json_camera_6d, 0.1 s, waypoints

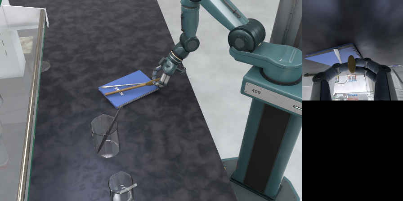R 12 -71 1486, -60 70 38, 27 63 -72, 7, tips 0 -12 108, 10 9 109, -10 9 109. Camera 1818, 0 -75 -66
{"arm": {"position": [0.012, -0.071, 1.486], "rotation": [0.750, 0.330, 0.573, 0.275, 0.633, -0.724], "gripper": 0.007, "thumb": [0.000, -0.012, 0.108], "index": [0.010, 0.009, 0.109], "middle": [-0.010, 0.009, 0.109]}}

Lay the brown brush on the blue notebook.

{"arm": {"position": [0.006, -0.059, 1.494], "rotation": [0.766, 0.308, 0.564, 0.275, 0.637, -0.721], "gripper": 0.000, "thumb": [0.000, -0.007, 0.105], "index": [0.010, 0.003, 0.105], "middle": [-0.010, 0.004, 0.106]}}
